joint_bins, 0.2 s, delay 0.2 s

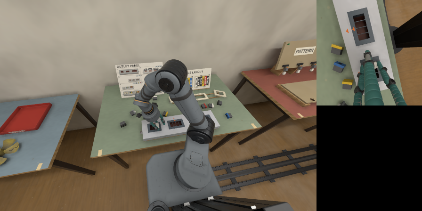R joints 29 -83 29 122 -29 52 113, 380 84 76, -1 -32 -95, -87 -46 16, 52. Torso joints 753. Base. Camera 15 156 761, 62 -11 -78, -17 -99 0

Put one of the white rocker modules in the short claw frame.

128 128 128 128 128 128 128 133 128 128 128 128
